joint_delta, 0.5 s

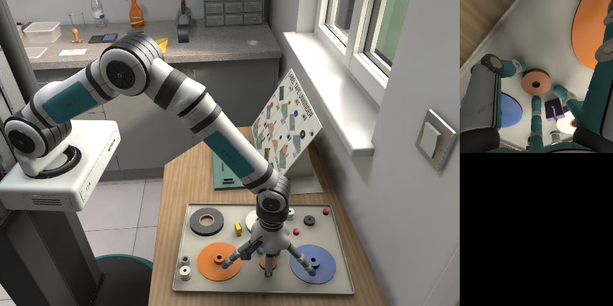R joints 11 51 88 0 41 -99, 641 -116 19, -1 0 -100, 4 100 0, 59, tips 0 -38 147, 113 -36 129, 22 31 147, -22 30 146, -113 -36 129. Torso joints 651. Base. Camera 590 -693 820, -6 79 -60, 100 6 -2

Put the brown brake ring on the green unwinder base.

R500500501500498500488t500508500i499500501m496494500r503495500l501500501 B500500500
